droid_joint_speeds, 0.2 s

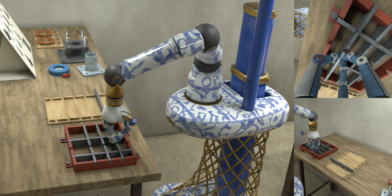R joints -59 53 -60 92 47 66 -3, 528 170 885, -2 -4 -100, 99 -16 -1, 2, tips 0 -14 146, 4 4 145, -5 4 144. Torso joints 500. Base. Camera 1055 1457 1780, -40 -79 -46, -90 42 5

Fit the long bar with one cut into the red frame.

[0.01, 0.01, 0.01, 0.00, 0.01, -0.01, -0.01, 0.79, 0.000, 0.000, 0.000, 0.000, 0.000, 0.000, 0.000, 0.000, 0.000, 0.000, 0.000, 0.000, 0.00]
